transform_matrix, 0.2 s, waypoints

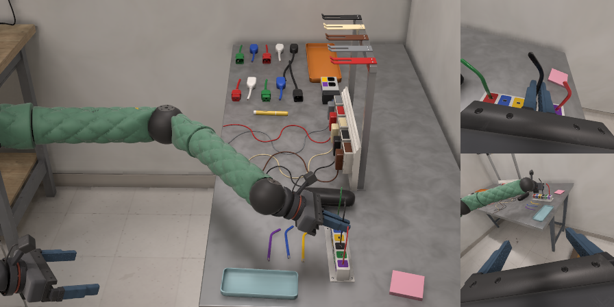R 705 -219 233, 56 72 -41, 80 -60 2, 110. L 1152 238 107, 88 26 -41, 28 -96 0, 6. Base. Camera 1311 -962 1088, -30 79 -54, 94 34 -3
right matrix: 0.230 0.798 0.557 0.705 0.342 -0.602 0.722 -0.219 0.911 0.025 -0.412 0.233; gripper: 0.110
left matrix: 0.392 0.285 0.875 1.152 0.117 -0.959 0.259 0.238 0.913 0.001 -0.409 0.107; gripper: 0.006
base: 0.000 0.000 0.000

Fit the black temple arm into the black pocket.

right matrix: 0.229 0.798 0.557 0.705 0.343 -0.602 0.721 -0.219 0.911 0.026 -0.412 0.233
left matrix: 0.392 0.284 0.875 1.152 0.117 -0.959 0.259 0.238 0.913 0.001 -0.409 0.099; gripper: 0.000
